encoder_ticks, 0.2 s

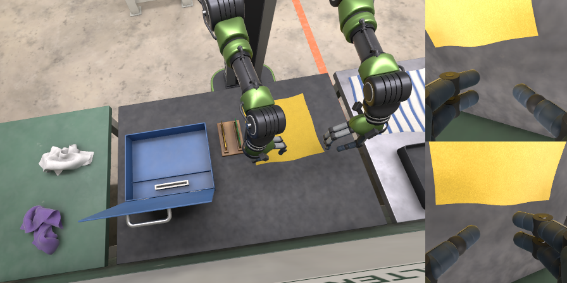R joints -8 35 53 -10 -81 -93, 684 -87 108, -1 50 -87, -25 84 48, 33, tips 0 -25 145, 12 25 146, -12 25 146. L joints -7 29 66 -13 -77 -93, 695 113 123, 16 -47 -87, 31 86 -41, 34, tips 0 26 145, 12 -25 146, -12 -25 146. Torso joints 766. Base. Camera 887 -262 835, -36 -2 -93, 14 99 -7
1957,2451,2651,1930,1131,985,33,0,-25,145,12,25,146,-12,25,146,1974,2373,2801,1896,1173,992,34,0,26,145,12,-25,146,-12,-25,146,766,0,0,2048

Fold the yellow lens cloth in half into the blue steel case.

1938,2414,2713,1899,1205,778,36,0,-27,146,12,26,146,-12,26,146,1949,2354,2821,1868,1233,802,35,0,27,146,12,-26,146,-12,-26,146,766,0,0,2048
